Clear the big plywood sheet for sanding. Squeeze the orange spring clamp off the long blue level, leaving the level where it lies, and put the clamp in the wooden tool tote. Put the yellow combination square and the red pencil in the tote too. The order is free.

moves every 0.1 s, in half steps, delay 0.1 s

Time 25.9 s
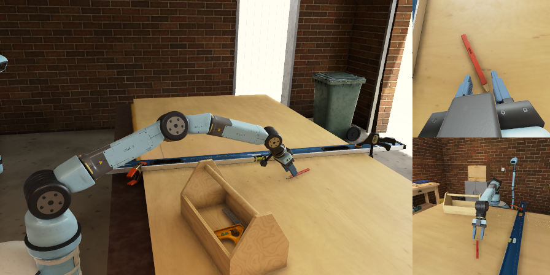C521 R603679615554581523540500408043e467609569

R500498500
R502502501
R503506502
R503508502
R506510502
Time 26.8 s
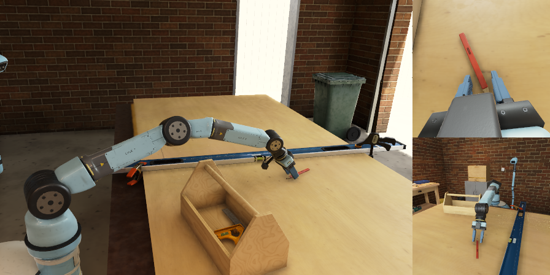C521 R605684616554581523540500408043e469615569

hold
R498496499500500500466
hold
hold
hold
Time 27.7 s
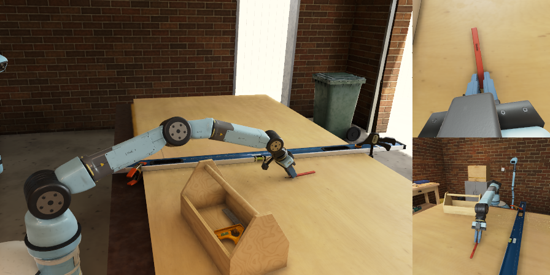C521 R605684616554581523540500408013e469615569

R500496500500500500495
hold
R498496499
hold
R497496500
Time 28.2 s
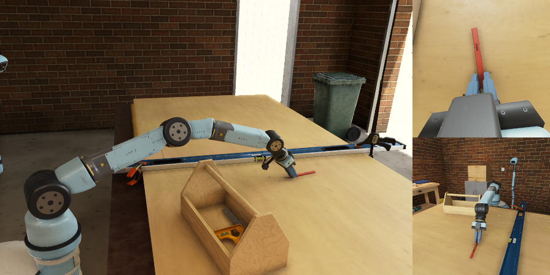C521 R605684616554581523540500408013e470615569

hold
hold
hold
R497484498
R494468498
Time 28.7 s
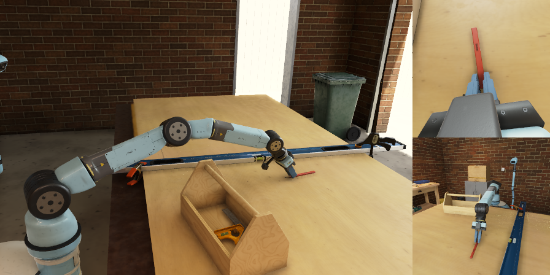C521 R605683616554581523540500408013e469614569

R490444497
R485428494e478454506
R475410486
R467400480500502500500
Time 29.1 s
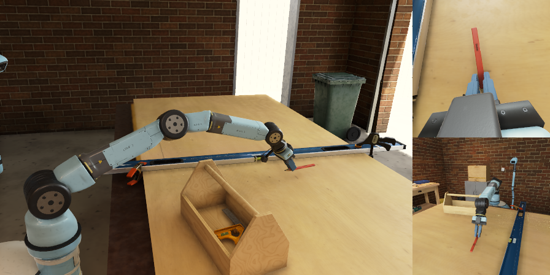C521 R602669615554581524540500408013e465604569

R455402466499504502500
R441410459499504502500
R429418447500506503500
R422422437500508503500
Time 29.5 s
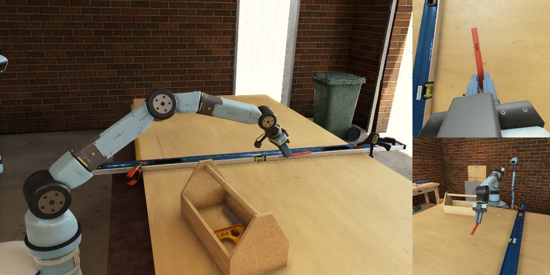C521 R588648604554581522536501407013e453582567

R416426432499508504500
R413426433499508504500
R414430431499508504500
R414432431499508504500e417422471
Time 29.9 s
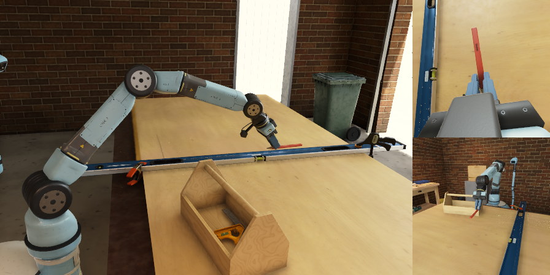C521 R572635592554582519531502405013e435560560

R415434427499510504500
R415436427500510503500
R416438422500510503500
R415440419499510504500
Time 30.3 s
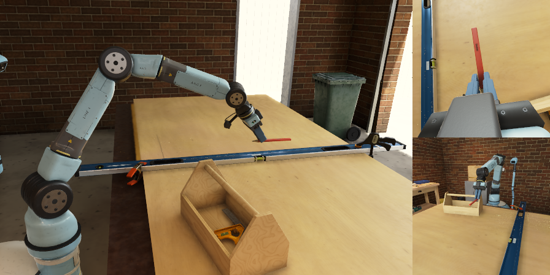C521 R554622576553583516525503403013e417545551

R415444419499510504500
R415448417501510506500
R416454412501510506500
R418458409499512504500
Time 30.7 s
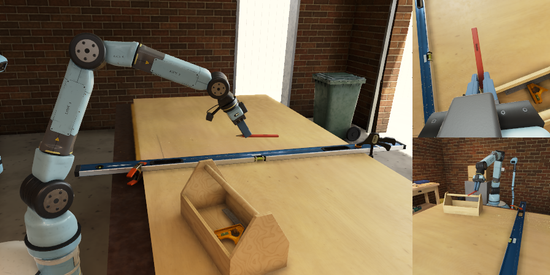C521 R536612558552585513518504402013e399534537

R419464407499512504500
R419470405501512506500
R423476400501512506500
R424484398499514504500
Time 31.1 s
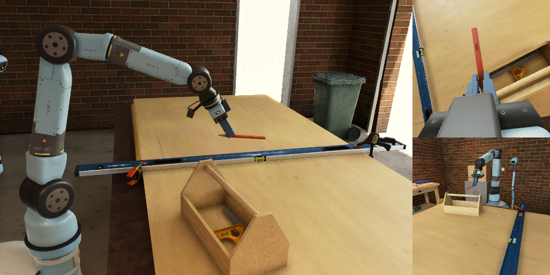C521 R517606535550586509508505400013e383528520

R429496395498514506500
R433506393500514507500
R439520392501514506500
R444530391501516506500e457502438
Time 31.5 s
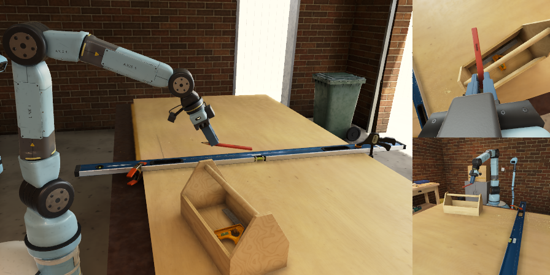C521 R505608515547588504499506400013e370526503

R451542391501516506500e469502454
R458552396501514506500
R464562398499514504500
R471570401499514504500
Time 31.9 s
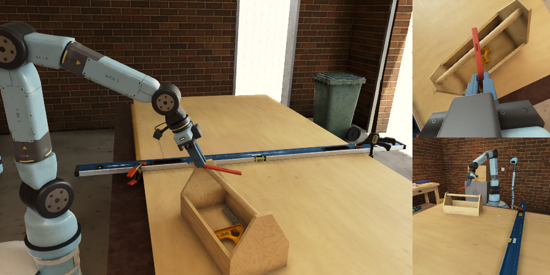C521 R495622489544590500486506401013e366527497

R479580407501514506500
R486584412501514506500
R492578424499512504500
R495566434498510503500
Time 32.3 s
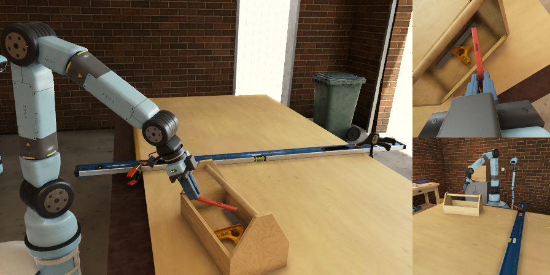C521 R492637474541591497478506403013e379527510

R497548450499506502500
R496530469499504502500
R496514485
hold
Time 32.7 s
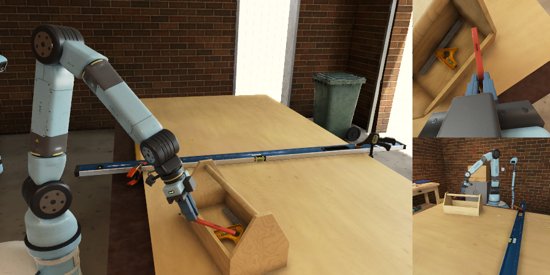C521 R492645466540592494475505403013e390529516

hold
hold
hold
R512502507
R530510513
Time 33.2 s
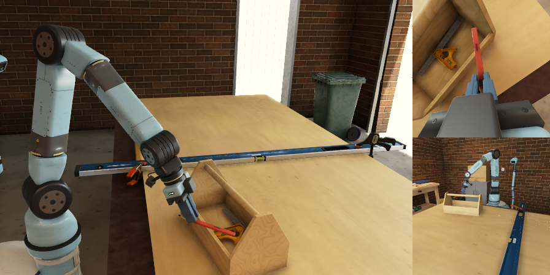C521 R492645466540592494475505403013e391529517

R555520523500498500500e568520539
R573528529
R580536533498496499500
R577538527497494498500
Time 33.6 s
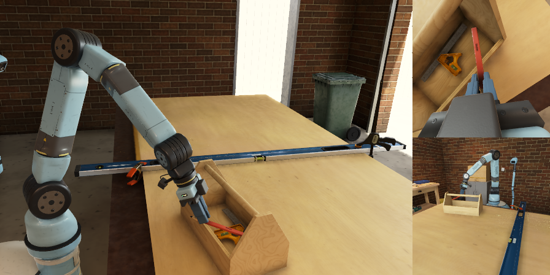C521 R507652472539592495476505403013e408534525

R568542523497494498500
R557546517495494496500
R542550511496496495500
R528552509498498496500e548524499
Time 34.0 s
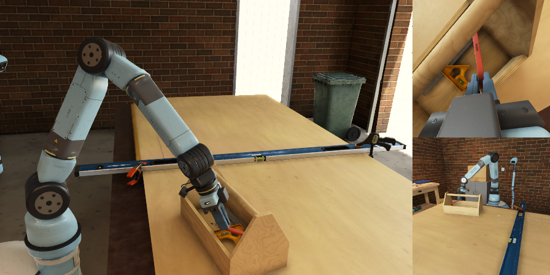C521 R519661476541591494480502402013e422541528

R516550505497498500500
R510548503498500503500
R507542500499502504500
R504538501500502507500
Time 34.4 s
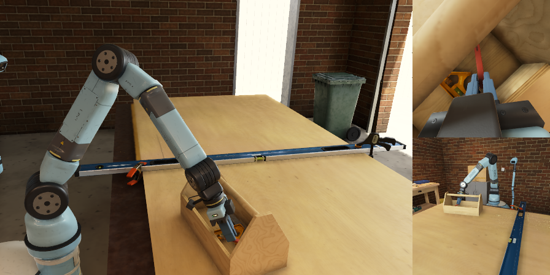C521 R523672477540591493480501402013e431546528

R502528501
R499518502501500506500
R498506499
hold
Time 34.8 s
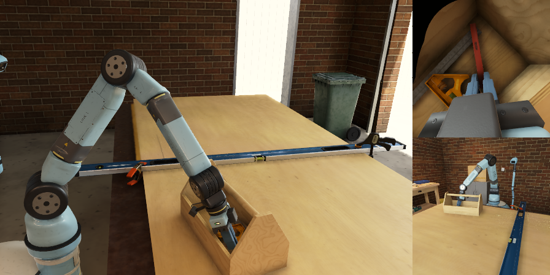C521 R523678477537593492480500402013e435549529

hold
hold
R497498500500502500513
hold
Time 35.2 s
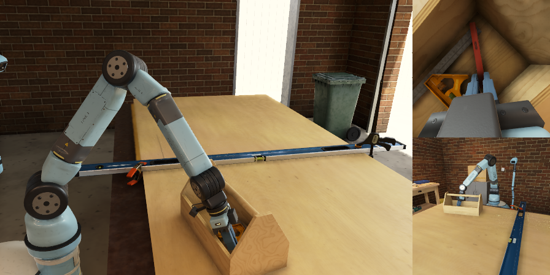C521 R523678477537593492479500402013e435549529

hold
R500498500
hold
hold
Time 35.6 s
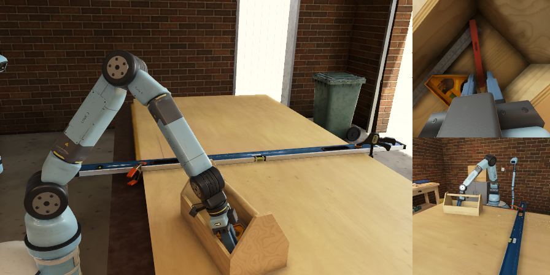C521 R523678477537593492479500402026e435549530

R498490499
R496480499500498497500
R494464498500498493500
R491446498502498491500
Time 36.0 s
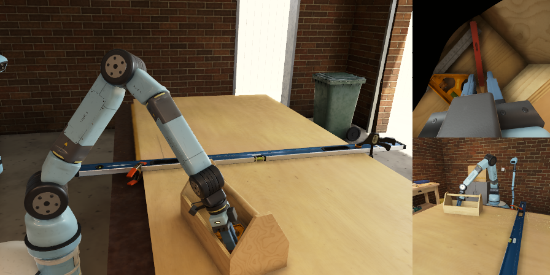C521 R523675477539592493480501402026e432547528

R485432496500498493500e448468496
R479424494502500497500e442470504
R469424492503502500500e440470503
R457428488504504501500e437470498
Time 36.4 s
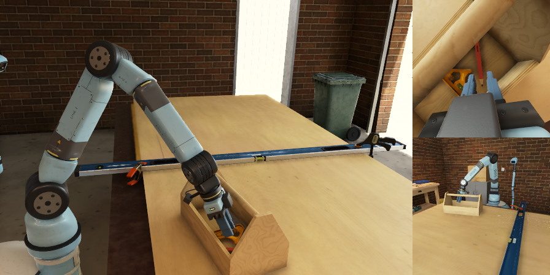C521 R518660476542591494480503402026e419540528

R455442486503504502500
R462460487
R478476493502502501500
R490488497
